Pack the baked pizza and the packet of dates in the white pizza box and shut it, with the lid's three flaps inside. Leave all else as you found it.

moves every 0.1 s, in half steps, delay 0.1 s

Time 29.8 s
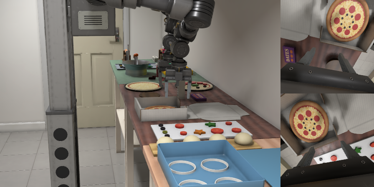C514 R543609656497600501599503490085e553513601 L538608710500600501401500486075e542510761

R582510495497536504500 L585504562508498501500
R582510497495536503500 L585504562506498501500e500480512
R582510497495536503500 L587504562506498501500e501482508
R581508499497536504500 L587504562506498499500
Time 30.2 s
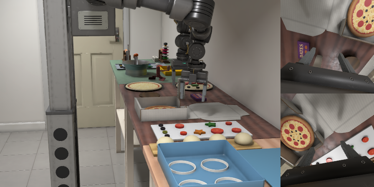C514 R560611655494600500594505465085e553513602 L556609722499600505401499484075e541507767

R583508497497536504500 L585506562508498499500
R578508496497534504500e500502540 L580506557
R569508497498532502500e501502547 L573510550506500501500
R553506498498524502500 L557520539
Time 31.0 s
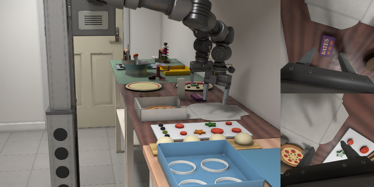C514 R582613654491600500576507435085e553514615 L579615739498599511401500483075e542509761

L498504500
hold
hold
hold
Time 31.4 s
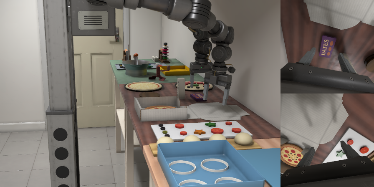C514 R582613654490600500576507435085e553515615 L579616739498599512401500483075e542510761

L500514500
L498530500
L498548500
L498556500502498500497
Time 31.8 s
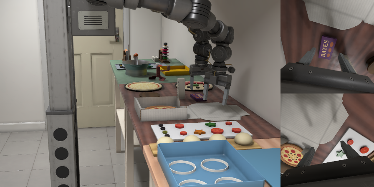C514 R582613654490600500576507435085e553515615 L579620739498599512401500483075e542513760

L498554500
L500544500500500500500
L500530500500502500497
L500520500
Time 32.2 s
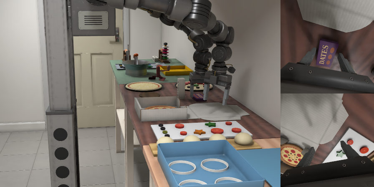C514 R582613654490600500576507435085e553515615 L579630739497599512402500483069e540521755

L500510500500500500497
L500504500
L500500500500500498497
hold
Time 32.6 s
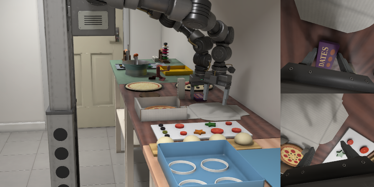C514 R582613654490600500576507435085e553515615 L579632739497599512401500483063e540523753

L500498500500500500497
hold
L500500500500500500497
hold
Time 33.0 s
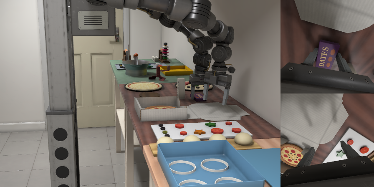C514 R582613654490600500576507435085e553515615 L579632739498599512401500483057e540523753

L500500500500500500497
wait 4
L500492498
L501482494
L501466482500498500500
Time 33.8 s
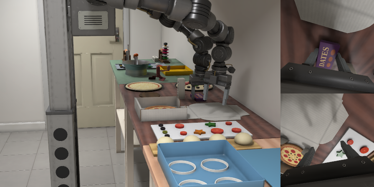C514 R582613654490600500576507435085e553515615 L579631739498599512401500483056e540522754

L497454467500496500500e512464498
L492446448500494500500e514460490
L489442431500492500500e513462480
L482442420500490500500e515468468
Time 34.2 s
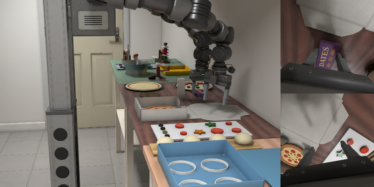C514 R582613654490600500576507435085e553515615 L579623733498599512402500481056e542516754

L477448415500488502500
L464458417500486502500
L449472423500484500500
L435484427500482500500
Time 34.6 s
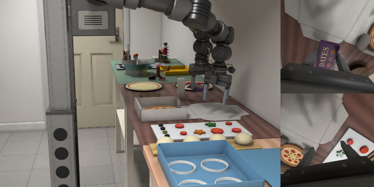C514 R582613654490600500576507435085e553515615 L573612714496599512404500471056e544511747

L424494429500482500500
L418500430500482502500e498512471
L418500430500482502500e503498458
L418498428500482500500e501498454
